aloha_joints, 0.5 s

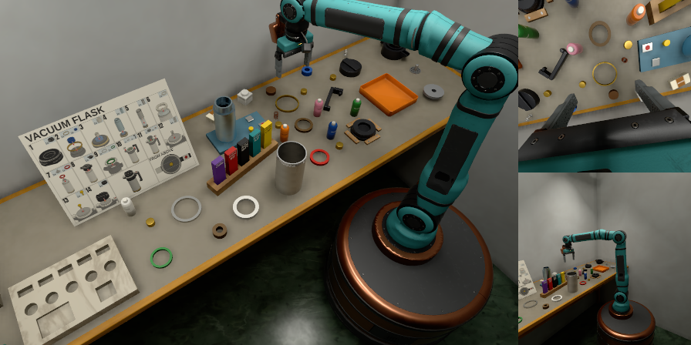R joints -25 -1 100 0 81 20, 591 248 187, -1 0 -100, -8 100 0, 105. Camera -294 839 1017, 53 -28 -80, -46 -89 1
[-0.437, -0.016, 1.747, 0.002, 1.418, 0.352, 0.95]

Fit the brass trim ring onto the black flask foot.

[-0.419, 0.040, 1.880, -0.003, 1.221, 0.302, 0.95]
